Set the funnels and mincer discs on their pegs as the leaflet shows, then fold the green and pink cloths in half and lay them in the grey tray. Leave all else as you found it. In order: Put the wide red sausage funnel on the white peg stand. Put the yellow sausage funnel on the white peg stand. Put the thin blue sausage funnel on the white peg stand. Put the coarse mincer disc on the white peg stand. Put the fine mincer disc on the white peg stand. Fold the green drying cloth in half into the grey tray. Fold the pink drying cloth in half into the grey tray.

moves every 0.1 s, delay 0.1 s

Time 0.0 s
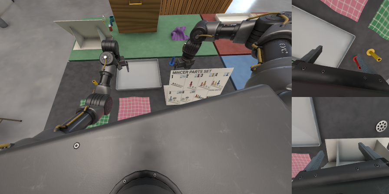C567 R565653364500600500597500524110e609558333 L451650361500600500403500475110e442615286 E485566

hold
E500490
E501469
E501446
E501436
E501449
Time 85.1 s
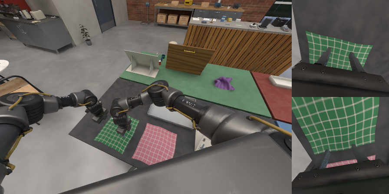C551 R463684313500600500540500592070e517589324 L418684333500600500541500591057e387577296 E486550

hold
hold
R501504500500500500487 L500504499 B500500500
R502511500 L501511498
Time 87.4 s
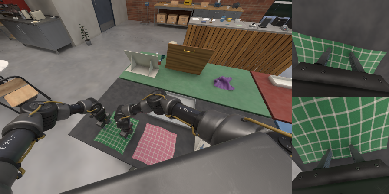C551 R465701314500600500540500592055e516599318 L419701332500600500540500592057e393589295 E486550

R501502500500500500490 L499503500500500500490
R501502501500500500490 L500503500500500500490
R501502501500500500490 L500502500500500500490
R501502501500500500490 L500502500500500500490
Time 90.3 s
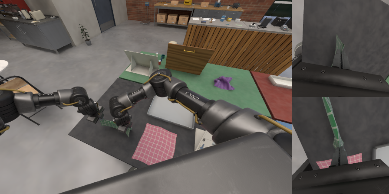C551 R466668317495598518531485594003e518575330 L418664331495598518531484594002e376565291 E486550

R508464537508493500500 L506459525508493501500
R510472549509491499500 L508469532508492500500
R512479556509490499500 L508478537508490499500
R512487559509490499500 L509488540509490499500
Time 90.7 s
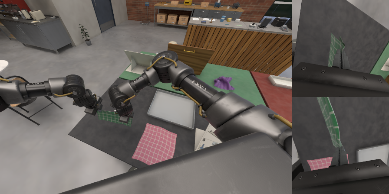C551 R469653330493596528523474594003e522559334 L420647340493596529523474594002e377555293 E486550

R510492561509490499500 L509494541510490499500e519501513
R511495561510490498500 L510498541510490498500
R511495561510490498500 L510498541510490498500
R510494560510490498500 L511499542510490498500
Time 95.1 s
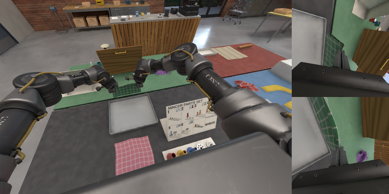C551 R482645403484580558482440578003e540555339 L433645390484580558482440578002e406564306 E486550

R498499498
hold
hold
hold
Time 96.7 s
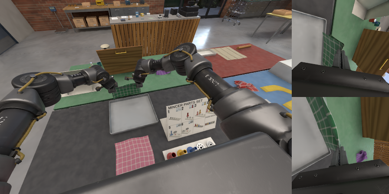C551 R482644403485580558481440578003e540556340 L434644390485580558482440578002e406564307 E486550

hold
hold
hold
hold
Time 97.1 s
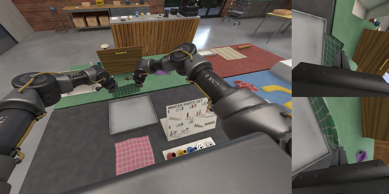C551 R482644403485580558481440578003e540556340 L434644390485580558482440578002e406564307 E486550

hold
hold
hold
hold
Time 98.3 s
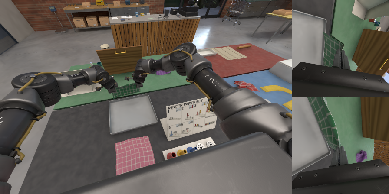C551 R482644403485580558481440578003e540556340 L433644390485580558482440578002e406564307 E486550

R501507501 L500507501
R501516502 L501516502
R501527503 L502527504
R501535504 L502534505
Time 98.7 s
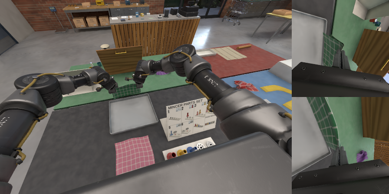C551 R482647404485580558481440578003e540558340 L434647391485580558482440578002e407566307 E486550

R503539505e497536495 L503539505
R503539504 L503539505500501500500
R504538501500501501500 L504538502
R504538497 L504537498
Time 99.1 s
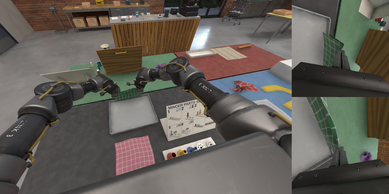C551 R483661405485580558481440578003e538570338 L435661392485580558482440578002e413576306 E486550

R505535488498501500500 L504535488498500500500
R506532480496500499500 L506532480496500499500e505516495
R507529474495500498500 L506529475495500499500e499512494
R508528473495500498500 L507528473495500499500e499512495
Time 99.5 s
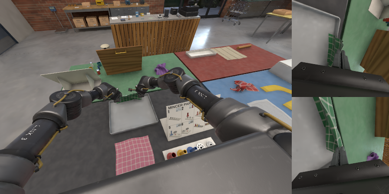C551 R485676401485581556482442579003e537581335 L436676389485581556482442580002e418586305 E486550

R508527473495500499500 L507527473495500499500
R508528473495500499500 L508528472495500498500
R507526473495500499500e507517496 L507526473495500498500
R506524473495500498500e507516495 L507524473495500499500
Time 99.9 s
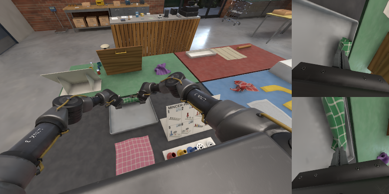C551 R488687391487585551481448583003e539586334 L439687379487585551481448583002e417591302 E486550

R506519474496500499500e509512497 L507519474
R506513476e510507499 L507513476498501500500
R506508480e510503501 L505508479
R504505484 L504505485
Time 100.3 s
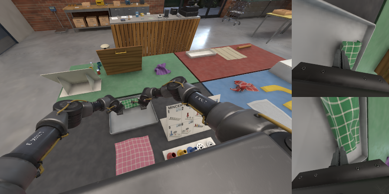C551 R490695381488588546480452586003e542591333 L442695368488588547481452585002e415595300 E486550

R503503491 L502503491
hold
R500500499
hold
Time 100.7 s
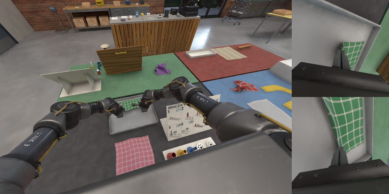C551 R491696376488588546480452586003e544592333 L443696364488588547482452586002e413596299 E486550

hold
hold
R500500500500500500515 L500500500500499500515
hold
hold
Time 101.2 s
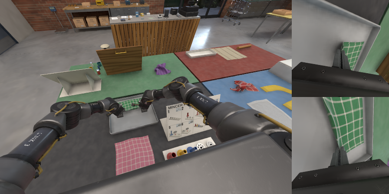C551 R491696376488588546480452586011e544592333 L443696364488588546481452586004e413596299 E486550

hold
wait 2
R501495498 L501496497
R502488494 L502489494
R504478485 L503478485
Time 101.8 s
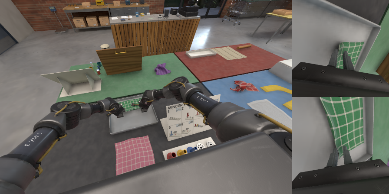C551 R491696376488588546480452586018e545591333 L443696364487588546481452586017e413596299 E486550

R506469472499500500500 L506468474499501499500
R508470459496500499500e516480509 L507469460497501499500e474482499
R508480447494500498500e510487505 L508480448494500498500e480489497
R509491439491500497500e504497501 L509491440491500498500
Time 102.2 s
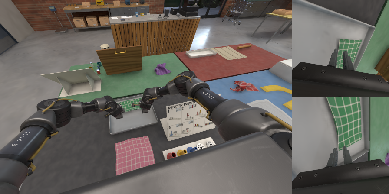C551 R493686366488589545480454586018e551585336 L444686354489588545481453586017e404590299 E486550

R509496436490501497500e501504499 L509496437490500498500
R509497437490501497500e497505498 L508498437490500498500
R509498437491501497500e493507497 L508498437490500498500
R509498436490500497500e490508496 L508498437490500498500
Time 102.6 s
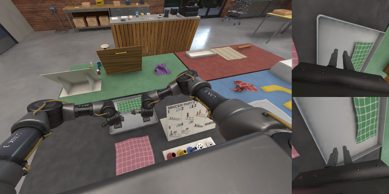C551 R496683342491594534479465591018e552585337 L448683330491593535480464591017e399590297 E486550

R509498434490500497500e487509495 L509498436489500497500e503497503
R509497435490501497500e482508495 L509498437489500497500e509487510
R509497435490501497500e473501495 L509497437489500498500e513488511
R510498436490501497500e469499494 L509497436490500498500e517492510
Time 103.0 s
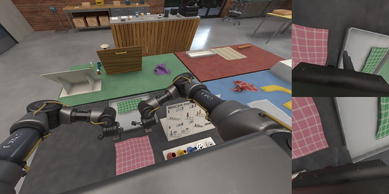C551 R499682317494597522479477595018e548588335 L451682306495597522479477595017e399589298 E486550

R509497436490500497500e463495493 L508497435490501498500e517499507
R509500436490500497500e466503489 L507500436490501498500e515508502
R509505437490500497500e471514485 L508505438489500498500e513519497
R508510447492501497500 L507509448491500498500e510522493
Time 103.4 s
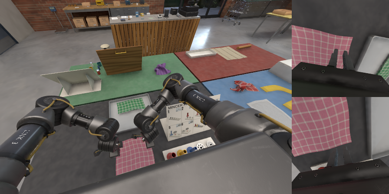C551 R502681292497600509479490597018e535587332 L454681281498599510479490597017e405589300 E486550

R506511463494501498500 L505512464493500499500
R503509479496500499500 L503509480
L502506492
L501501498
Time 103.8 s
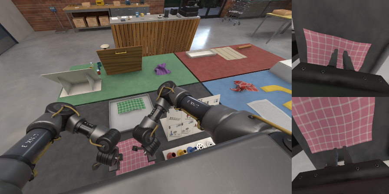C551 R505684276500600501480499598018e530595328 L456685266500600500479499598017e407596298 E486550

hold
R500500500
R500501500500500500540 L500501500500500500540
R500506500 L500506499
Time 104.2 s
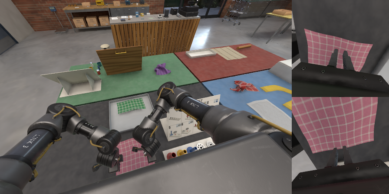C551 R505685275500600500479500598018e530595327 L456685265499600500479500598017e408597297 E486550

R500513500 L500513499
R500519500 L500519498500500499500
R500523500 L500524498
R500526500 L499527498
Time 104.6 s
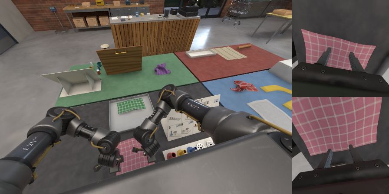C551 R505691275500600500479500598058e531598326 L456690264500600500479500598057e406600295 E486550

R500526500 L499526499
R500520500500500500500 L500519500
R500513500e507511495 L501512500
R499507500e508510496 L500507500
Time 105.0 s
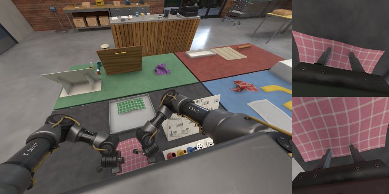C551 R505700276500600500479500598058e535605323 L456699264500600500479500598057e403607289 E486550

R500505499e509510496 L500505499
Re506506497
R500502500 L500502500
hold
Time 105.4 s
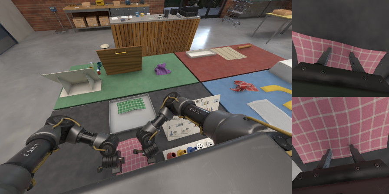C551 R504701276500600500479500598058e538608322 L456701264500600500479500598057e403608288 E486550

hold
R501501500500500500490 L499501500499500500490
R501501500500500500490 L499501499499500500490
R501501500500500500490 L499501499500499500490
R501501500500500500490 L500501499500500500490
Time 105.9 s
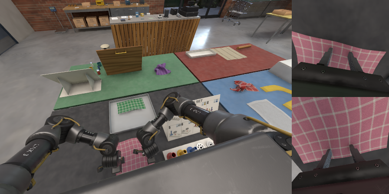C551 R504701276500600500479500598056e538608322 L456701264500600500479500598048e402607288 E486550

R501501500500500500490 L500501499500500500490
R501501500500500500490 L500501499499500500490
R501500500500500500490
R500499500500500500490 L500500499
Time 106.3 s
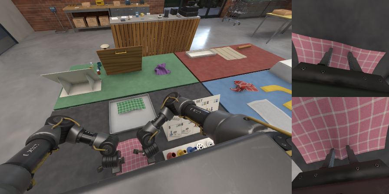C551 R505701276500600500479500598036e539608322 L456701264500600500479500598047e403608288 E486550

R500499500500500500490 L500499499500500500500
R500498500500500500490 L500498499500500500490
R500498500500500500494 L500498500500500500490
L500499500500500500486
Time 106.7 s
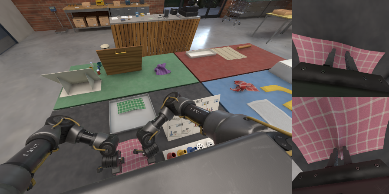C551 R505701275500600500479500598016e539608322 L456701264500600500479500598027e403608288 E486550

hold
hold
hold
R500499500500500500494 L500499500500500500487
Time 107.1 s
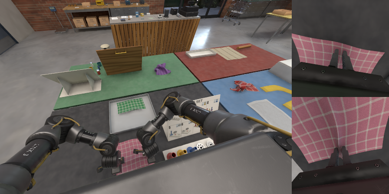C551 R505700276500600500479500598013e539608322 L456700264500600500479500598013e403607288 E486550

R500499500500500500494
R500499500500500500495 L500499500
hold
hold
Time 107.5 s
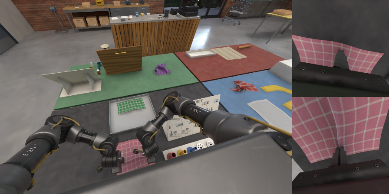C551 R505700276500600500479500598003e538608322 L455700264500600500479500598000e403607288 E486550

hold
hold
L500493500500500500540e502494505
L500487500500500500540e503491508
L501489499500500500540e503494506
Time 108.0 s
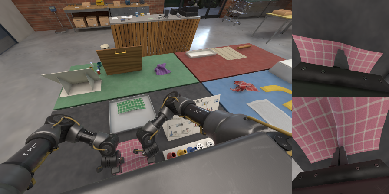C551 R505700276500600500479500598003e539608322 L456699264500600500479500598000e403607289 E486550

L501496497500500500540e502499502
L501501497500500500535
L500502499
L500504500
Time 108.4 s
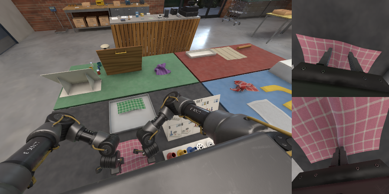C551 R505700276500600500479500598003e538608322 L456697263500600500479500598057e404605290 E486550

L500506500
L500507500
L499507500
L499507500
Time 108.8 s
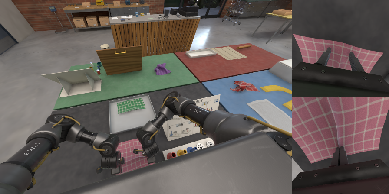C551 R505700276500600500479500598003e538608322 L456699263500600500479500598057e403606289 E486550

L500506500
L500504499
hold
hold
hold
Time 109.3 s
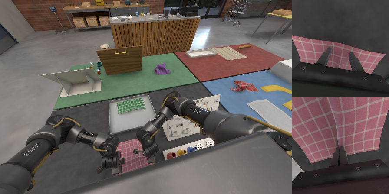C551 R505700276500600500479500598003e538608322 L456701263500600500479500598057e403608288 E486550

L500501500500500500490
L499502499500500500490
L499502499500500500490
hold
L500502500500500500490
R500500500 L500502500500500500490
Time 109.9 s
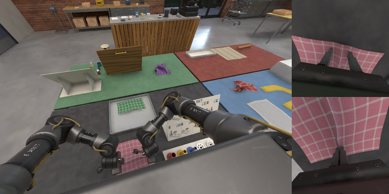C551 R505700276500600500479500598003e538608322 L455701263500600500479500598048e403608288 E486550

L500501500500500500490
L500500500500500500490
L499499500500500500490
L499498500500500500490
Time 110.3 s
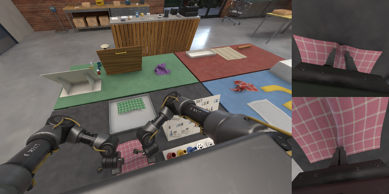C551 R505700276500600500479500598003e538608322 L455701263500600500479500598029e403608288 E486550

L500499500500500500493
L501499500500500500495
hold
hold
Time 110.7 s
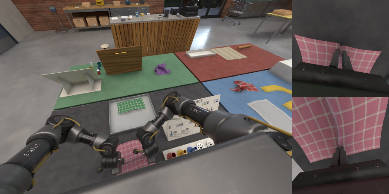C551 R505700276500600500479500598003e539608322 L455701263500600500479500598014e403608288 E486550

L500500500
hold
hold
L500500500500500500487
L500499500
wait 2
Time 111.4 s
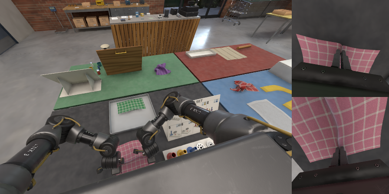C551 R505700276500600500479500598003e538608322 L455700263500600500479500598003e403607289 E486550

hold
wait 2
R500492500501500500500 L500492500501500500500
R500483500502500500500 L500483500502500500500
R499471501503500501500e480480507 L500471501503500501500
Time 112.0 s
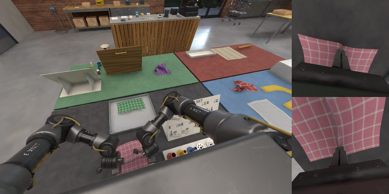C551 R505698275500600501479499598003e538607322 L455698263500600501479499598002e403607289 E486550

R499462503504500501500e465464510 L500461502504500501500e522475525
R499451504505500501500e449446509 L500450504505500501500e542455538
R499444506506500501500e440434503 L499444506506500502500e562436546
R499441509507500501500e443429498 L497441509506500503500e575423542
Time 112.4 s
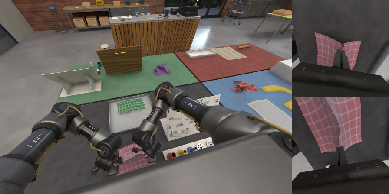C551 R504682277497600506479493598003e526594326 L456682264500600507479493598002e411597298 E486550

R499442514507500501500e458433495 L496442514506500503500e567423528
R498449525507500501500e477433501 L495448524506500503500
R496458537507500501500e498436509 L495458536506499503500e509431509
R493472549506500501500e522451518 L493472549507499502500e481441505
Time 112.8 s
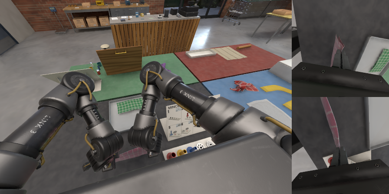C551 R503660284496599516480483596003e508567327 L454660272496599515479484597002e434568311 E486550

R491485556506500501500 L492485558507500502500e463460499
R491495560506500502500 L492495561506500502500e453480496
R492499562507499502500 L493499561507500502500e458488494
R493501561507500502500e547502518 L493501560507500501500e466495494
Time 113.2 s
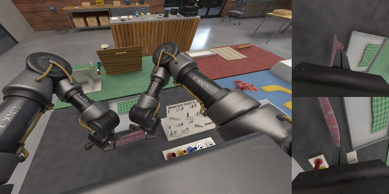C551 R501654306494597524480475595003e522552334 L451655293493597524479475595002e423551311 E486550

R493502559507500502500e542505514 L493501560508500501500e466506492
R493503559507500503500e538504510 L492502560507500501500e469512494
R492500561507500503500 L491500560507500502500e480506495
R492502561507500502500 L492502560507500502500e489504496
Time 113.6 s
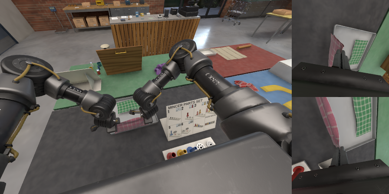C551 R498655330492594533480466592003e538553340 L449655318492594532480467592002e409551308 E486550

R492502561507500502500 L493502560508500502500e495505499
R493502560508500502500 L493502560508500502500
R493503559508500502500e509504502 L493502560507500502500e502506501
R492510554507500502500e508512502 L493509555507500501500e506510502
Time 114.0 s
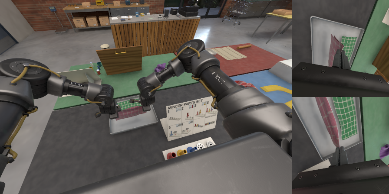C551 R495655354490590541481457589003e547553341 L446655341489591541481458589002e406553307 E486550

R492519547506499502500e507525500 L494519547507501501500e504524500
R495530532506500502500e507538499 L496531532507501501500e502536498
R497538517505500502500 L498538517505500501500e503541497
R500540498502500501500 L501539499502500500500e505534497
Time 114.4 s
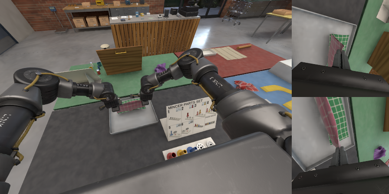C551 R493664371488587548482450585003e550561341 L443664358488587548482451585002e407561307 E486550

R503538485498500499500 L504538485498500500500e502533495
R505535475495500499500e504532494 L507535475495500499500
R506532470492500498500e508531494 L508533471493500498500
R508531470492500498500e506526494 L509530471492500498500
